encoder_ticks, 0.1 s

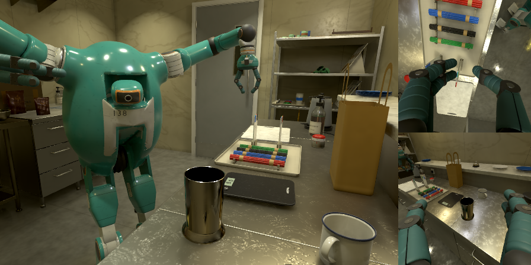R joints -49 133 28 84 43 66 150, 505 -297 351, 39 91 -15, 92 -39 -1, 126, tips 0 -75 146, 12 74 147, -12 74 147. L joints 95 126 -77 122 110 -90 53, 275 482 290, 7 3 -100, -81 -58 -7, 26, tips 0 22 146, 12 -21 147, -12 -21 147. Torso joints 481. Base. Camera 1012 -350 350, -77 59 -23, 61 80 1
1488,3566,2365,3004,2541,2796,3758,126,0,-75,146,12,74,147,-12,74,147,3124,3482,1174,3431,3295,1028,2652,26,0,22,146,12,-21,147,-12,-21,147,481,0,0,2048

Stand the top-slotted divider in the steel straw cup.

1487,3566,2365,3004,2541,2797,3758,126,0,-75,146,12,74,147,-12,74,147,3050,3427,1141,3414,3184,1016,2636,26,0,23,145,12,-21,147,-12,-21,147,481,0,0,2048
